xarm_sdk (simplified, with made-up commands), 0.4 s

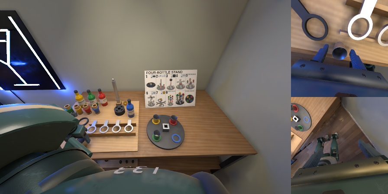R 310 -278 460, 0 0 -100, 0 -100 0, 110. L 147 483 54, 1 -2 -100, 52 -85 3, 66. Base. Head 30 40. Camera 103 43 595, 66 38 -64, 50 -87 0
right.set_servo_cartesian([310.0, -277.9, 459.6, -180.0, 0.0, -0.1])
right.set_gripper_position(850)
left.set_servo_cartesian([147.0, 483.2, 53.8, 178.6, 0.0, 31.4])
left.set_gripper_position(507)
base.move(0.0, 0.0, 0.0)
head.move(30.0, 40.1)

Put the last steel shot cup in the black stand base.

right.set_servo_cartesian([309.8, -278.0, 459.6, -180.0, 0.0, -0.1])
left.set_servo_cartesian([146.9, 483.2, 53.9, 178.6, -0.1, 31.4])
left.set_gripper_position(268)
base.move(-0.1, 0.2, 0.0)
head.move(29.9, 40.0)
